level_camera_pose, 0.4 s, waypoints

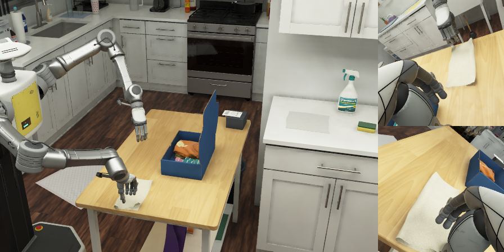R -287 1178 1628, -1 100 -3, 27 3 96, 48, tips 13 19 134, 25 83 135, 7 83 135, -11 83 132. L -265 1074 2009, 1 100 -1, -33 1 95, 43, tips 14 -21 134, 25 -80 135, 6 -80 135, -11 -81 131. Base. Camera 1245, 0 45 89, 100 0 0
R428794657499600497527503596048t500500500i500500500m500500500r500500500 L434769752501600499467501595043t500500500i500500500m500500500r500500500 B500500500

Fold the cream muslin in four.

R428795657499600497523504597048t500501499r500499500 L433769754500600499468501595043t499501501 B500499500
